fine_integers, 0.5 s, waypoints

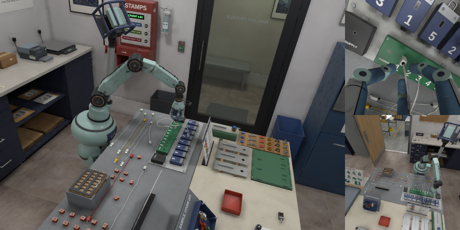R 513 164 985, 1 -2 -100, 2 -100 2, 26, tips 0 -21 146, 19 11 146, -18 11 146. Base. Camera 885 -1425 2023, -21 82 -53, 95 30 8
51261,16409,98500,31222,356,230,2610,0,-2089,14644,1866,1080,14650,-1783,1053,14624,0,0,0

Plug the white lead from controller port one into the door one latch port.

49323,14355,105028,28323,7416,-1750,2603,0,-2055,14647,1923,1100,14614,-1786,1052,14618,-6,11,11
